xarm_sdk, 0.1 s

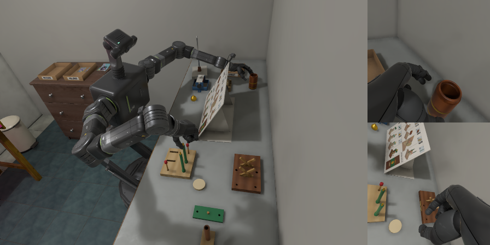R 537 -280 313, 0 0 -100, 35 94 0, 11, tips 15 28 125, 15 65 125, 7 43 74, -10 41 66, -22 39 59. L 574 630 83, 74 -17 -65, -22 -98 0, 76, tips 15 -1 124, 24 -92 126, 6 -93 125, -10 -40 66, -21 -39 60. Base. Camera 842 -784 925, -38 65 -66, 90 42 -12
right.set_servo_cartesian([536.7, -280.4, 312.7, -180.0, -0.1, 159.6])
right.set_gripper_position(96)
right.move_thumb(15.1, 28.5, 124.6)
right.move_index(15.3, 65.3, 125.2)
right.move_middle(6.6, 43.4, 73.6)
right.move_ring(-9.8, 40.6, 65.5)
right.move_little(-21.7, 39.1, 59.3)
left.set_servo_cartesian([574.4, 629.6, 82.9, 180.0, -49.8, -12.7])
left.set_gripper_position(672)
left.move_thumb(14.9, -1.3, 124.3)
left.move_index(23.8, -92.0, 125.7)
left.move_middle(5.8, -92.6, 125.3)
left.move_ring(-10.0, -40.4, 66.3)
left.move_little(-20.9, -38.6, 59.9)
base.move(0.0, 0.0, 0.0)

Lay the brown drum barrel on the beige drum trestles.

right.set_servo_cartesian([537.3, -280.5, 312.3, -180.0, -0.2, 159.6])
right.move_thumb(15.1, 28.6, 124.6)
right.move_index(15.1, 65.8, 125.1)
right.move_middle(6.5, 43.8, 73.0)
right.move_ring(-9.8, 40.6, 65.4)
right.move_little(-21.4, 39.1, 59.1)
left.set_servo_cartesian([599.4, 623.9, 62.4, 180.1, -49.8, -12.8])
left.set_gripper_position(623)
left.move_thumb(14.9, -5.3, 124.3)
left.move_index(23.8, -89.5, 125.7)
left.move_middle(5.8, -88.6, 125.3)
left.move_ring(-10.1, -40.6, 65.7)
left.move_little(-20.6, -38.6, 59.9)
base.move(0.0, -0.2, 0.0)
